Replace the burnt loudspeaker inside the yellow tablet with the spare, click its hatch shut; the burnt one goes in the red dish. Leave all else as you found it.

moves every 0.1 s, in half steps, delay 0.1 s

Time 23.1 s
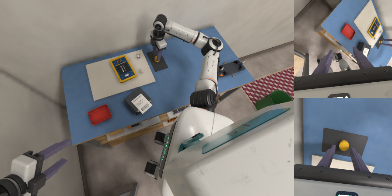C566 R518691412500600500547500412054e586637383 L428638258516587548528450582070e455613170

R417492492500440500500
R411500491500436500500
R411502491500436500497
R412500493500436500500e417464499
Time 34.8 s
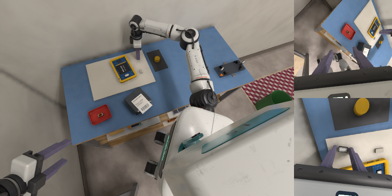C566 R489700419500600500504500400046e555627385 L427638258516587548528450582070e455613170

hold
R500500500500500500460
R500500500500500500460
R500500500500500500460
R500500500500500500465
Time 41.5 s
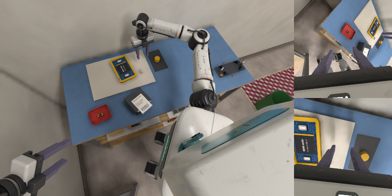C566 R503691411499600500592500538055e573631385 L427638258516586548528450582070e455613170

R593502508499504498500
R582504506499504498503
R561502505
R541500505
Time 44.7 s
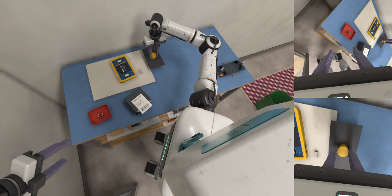C566 R511690408500600500593499537037e578633385 L428638258516587548528450582070e455613170

R406500471501494502500
R408504467
R406502468500496503500
R406500468498494501500
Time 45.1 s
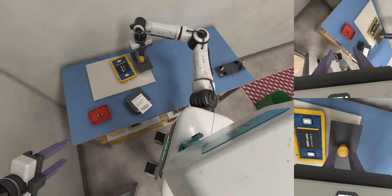C566 R490691401501600500592499540037e560626385 L427638258516587548528450582070e455613170

R407500469500494500500
R414502472501494502500e421482481
R424502475
R444500482501496502500
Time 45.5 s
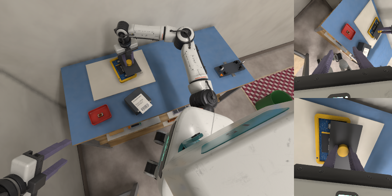C566 R470691395501600500590499544037e542623381 L427638258516587548528450582070e455613170

R463500487
R481498494
hold
hold
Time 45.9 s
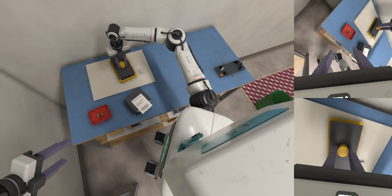C566 R463691392500600500589499546037e537622379 L427638258516587548528450582070e455613170

hold
R500514500
R500528500
R503530500
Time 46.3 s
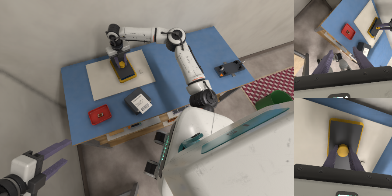C566 R463693392500600500589500546037e537624379 L427638258516586548528450582070e455613170

R501522502
R500518500
R500518500
R500524500
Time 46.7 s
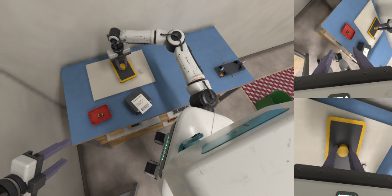C566 R463697392500600500589500546037e537625380 L428638258516586548528450582070e455613170

R500530500
R500532500
hold
hold
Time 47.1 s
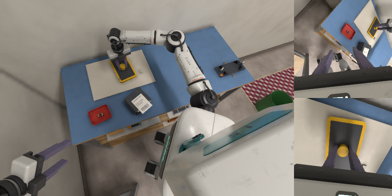C566 R463697392500600501589500545037e537625380 L428638257516586548528450582070e455613170

R502514499
R502502499500500500525
R502500499
hold
R500498500
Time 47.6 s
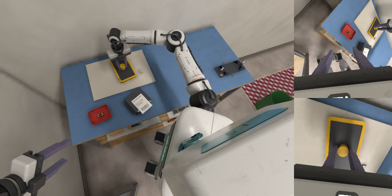C566 R463697392500600501589500545037e537625380 L427638258516587548528450582070e455613170

hold
hold
R500496500
R500474500
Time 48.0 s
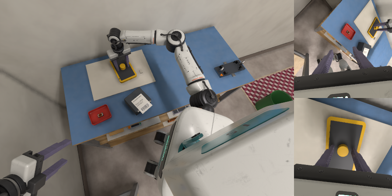C566 R463697392500600501589500545062e537625380 L427638258516586548528450582070e455613170

R502448499500500500516
R510432490
R520428483499500498512e519468498
R521444482
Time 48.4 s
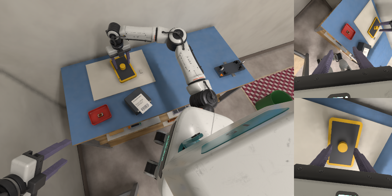C566 R464687391500600501589500545078e539622380 L427638258516586548528450582070e455613170

R519464486
R511484492
R505496496500500500500
hold
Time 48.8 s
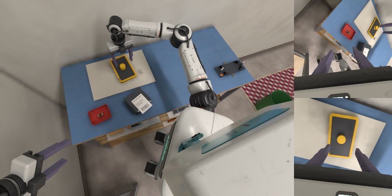C566 R468678388500600500589500546090e543618380 L428638258516586548528450582070e455613170

hold
hold
hold
hold
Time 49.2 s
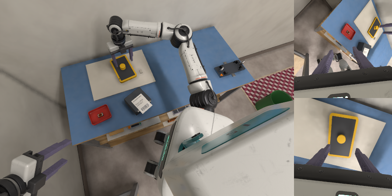C566 R468678388500600501589500545090e543618380 L427638258516586548528450582070e455613170

hold
hold
hold
hold
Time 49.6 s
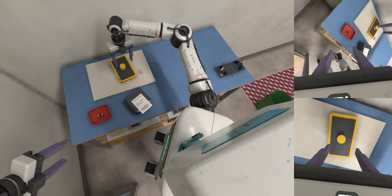C566 R468678388500600500589500545090e543618380 L427638258516586548528450582070e455613170

done
